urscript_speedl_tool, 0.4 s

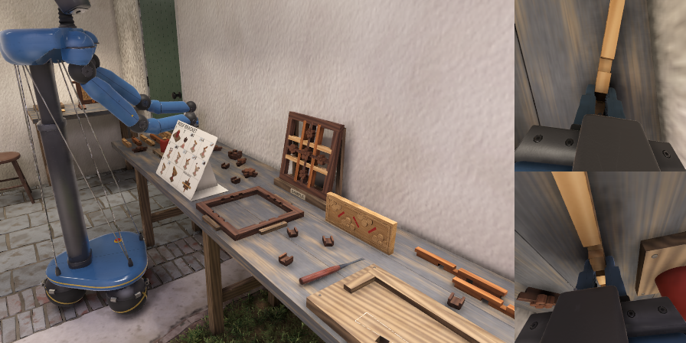R -430 694 2186, -20 93 32, -85 0 -53, 18. L -463 693 2551, -10 92 37, 97 0 25, 18. Base. Camera 714, 0 36 93, 100 1 0

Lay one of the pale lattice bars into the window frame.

speedl(in_tool([0.000, 0.000, 0.001, 0.00, 0.00, 0.00]), a=5) # right
rq_move(255) # right
speedl(in_tool([0.000, 0.000, 0.001, 0.00, 0.00, 0.00]), a=5) # left
rq_move(254) # left
set_base([0.000, 0.000, 0.000])
